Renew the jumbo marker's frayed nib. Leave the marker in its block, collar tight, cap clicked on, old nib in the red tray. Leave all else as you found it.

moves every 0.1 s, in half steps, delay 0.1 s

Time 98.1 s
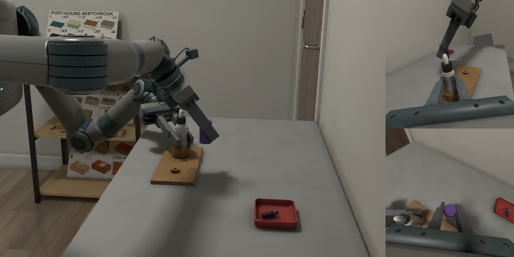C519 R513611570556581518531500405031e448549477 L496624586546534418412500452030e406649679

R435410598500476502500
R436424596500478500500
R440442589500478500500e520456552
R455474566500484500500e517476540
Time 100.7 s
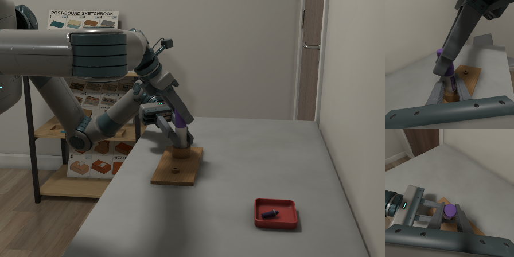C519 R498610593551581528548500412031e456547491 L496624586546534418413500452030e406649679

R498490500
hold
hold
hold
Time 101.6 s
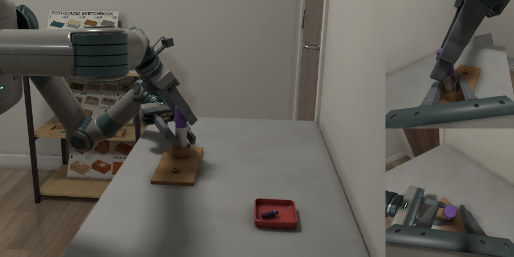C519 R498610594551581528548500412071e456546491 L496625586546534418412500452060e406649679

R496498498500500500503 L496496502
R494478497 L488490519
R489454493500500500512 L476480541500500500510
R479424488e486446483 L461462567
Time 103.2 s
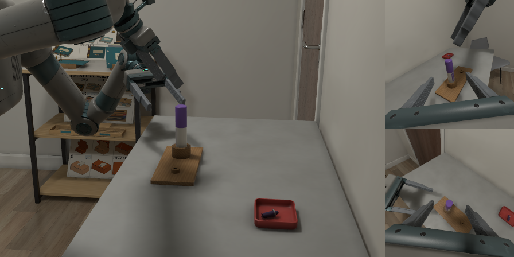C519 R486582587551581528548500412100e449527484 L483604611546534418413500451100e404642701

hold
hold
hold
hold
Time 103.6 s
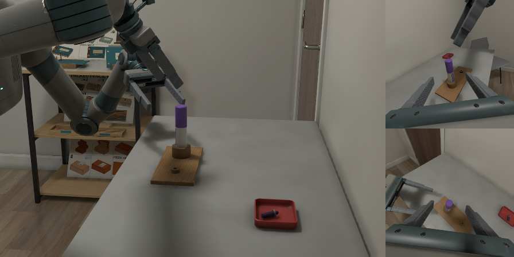C519 R486582587551581528548500412100e449527484 L483604611546534418413500451100e404642701

hold
hold
hold
hold
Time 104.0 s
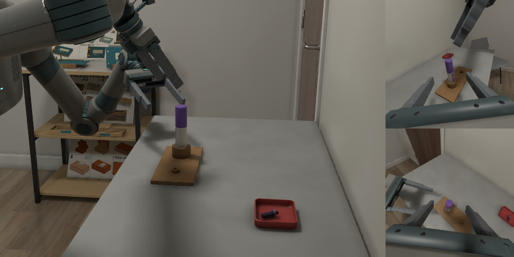C519 R486582587551581528548500412100e449527484 L483604611546534418413500451100e404642701

done
